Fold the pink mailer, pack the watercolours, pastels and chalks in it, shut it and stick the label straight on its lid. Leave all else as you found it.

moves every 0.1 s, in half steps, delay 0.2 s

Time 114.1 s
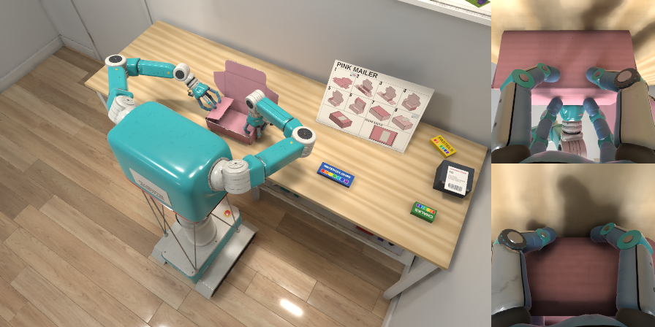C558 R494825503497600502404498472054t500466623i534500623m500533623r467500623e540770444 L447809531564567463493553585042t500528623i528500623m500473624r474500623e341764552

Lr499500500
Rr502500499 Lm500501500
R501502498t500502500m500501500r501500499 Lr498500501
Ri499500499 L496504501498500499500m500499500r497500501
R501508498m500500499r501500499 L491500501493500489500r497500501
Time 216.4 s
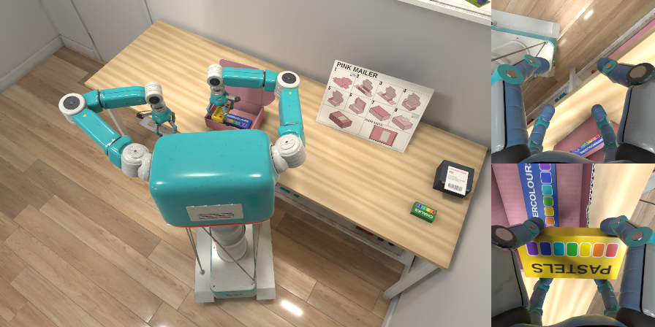C558 R457796511500600500408500462078t500452623i546500623m500543623r458500623e528751499 L398795487500600500415500553072t500542623i542500623m500458623r458500623e329736465

R511582537t501514499i475499495m508477495r517499497
R505582512t501514499i475499495m508477495r517499497
R502560501t501514499i475499495m508477495r517499497 L501496498
R501538498t501514499i475499495m508477495r517499497
R499528496t501514499i475499495m508477495r517499497
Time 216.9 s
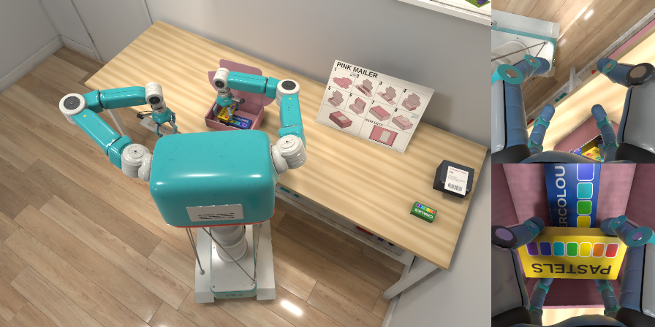C558 R461816523500600499406500465078t500452623i546500623m500543623r458500623e529763498 L398795487500600500415500553072t500542623i542500623m500458623r458500623e329736465

R499520497t501514499i475499495m508477495r517499497
R499510497t501514498i475499495m508477495r517499497
Rt501514498i475499495m508477495r517499497
R499502497t501514499i475499495m508477495r517499497 L499498497
Rt501514499i475499495m508477495r517499497
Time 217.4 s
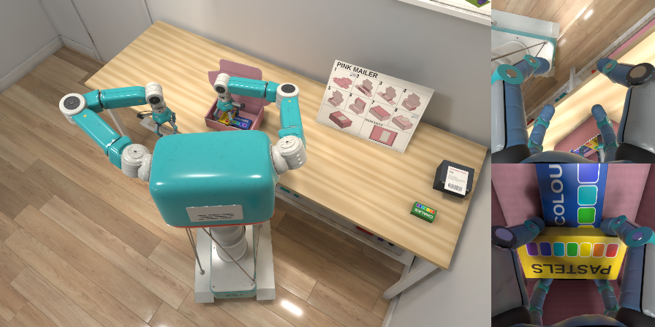C558 R461820522500600500406500465078t500452623i546500623m500543623r458500623e529765497 L398795487500600500415500553072t500542623i542500623m500458623r458500623e329736465

Rt501508500i486499499m503487499r510499499
Rt500501500i499500500m500499500r501500500
Rt500499500i501500500m500501500r499500500
Rt500498500i502500500m500502500r498500500
Rt500497500i503500500m500503500r497500500
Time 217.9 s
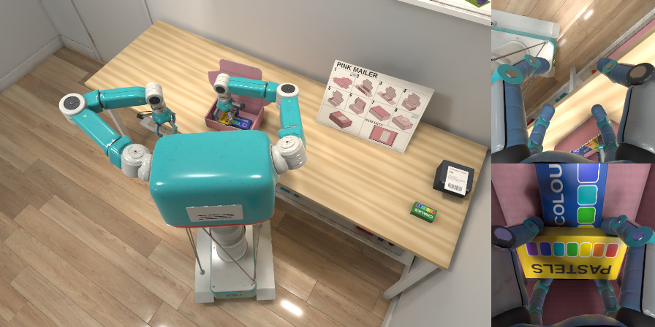C558 R461820522500600500406500465081t500450623i548500623m500544623r457500623e529765497 L398795487500600500415500553072t500542623i542500623m500458623r458500623e329736465

Rt500495500i505500500m500508500r491500500
Rt500495500i505500500m500509500r489500500
Rt500498500i503500500m500506500
Rt500502500i501500500m500502500r497500500
hold
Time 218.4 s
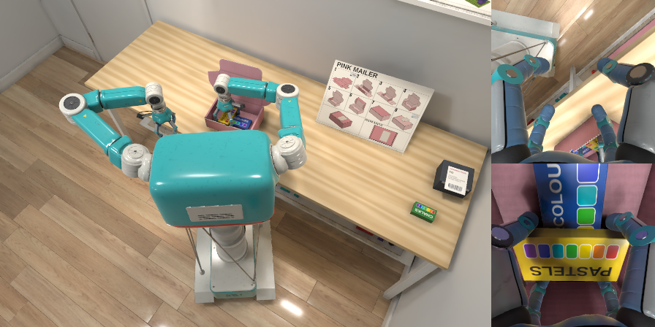C558 R460821522500600500406500465095t500444623i553500623m500553623r447500623e529766497 L398795487500600500415500553072t500542623i542500623m500458623r458500623e329736465

R500496500r501500500
hold
R501484498
R501462498
R500436500e503462505
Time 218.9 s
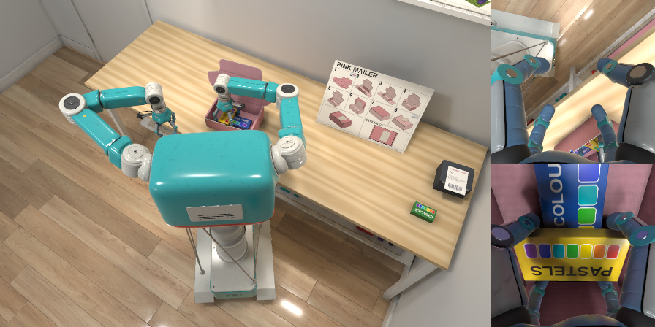C558 R461820522500600500406500465094t500447623i554500623m500554623r446500623e529765497 L398795487500600500415500553072t500542623i542500623m500458623r458500623e329736465

R500418500e500450506
R510410488
R530418464500502500500
R556436449500508500500
R578464445500514500500
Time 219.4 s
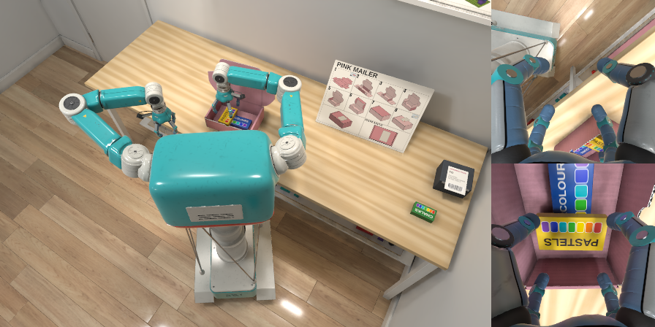C558 R462802521500600500406500465094t500447623i554500623m500554623r446500623e530756498 L398795487500600500415500553072t500542623i542500623m500458623r458500623e329736465

R591486445500520500500
R595492446498522499500
R597492447498520499500
R595492446498520499500
R595492446500522500500
